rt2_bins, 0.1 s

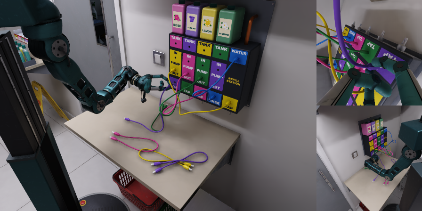R 542 174 1146, 96 -24 -13, 26 96 11, 23, tips 0 29 106, 12 7 151, -13 8 151. Base. Camera 338 -815 1713, 12 82 -56, 99 -16 -2

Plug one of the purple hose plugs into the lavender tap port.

0 130 131 129 128 130 130 241 128 128 128 128 128 128 128 128 128 128 128 128
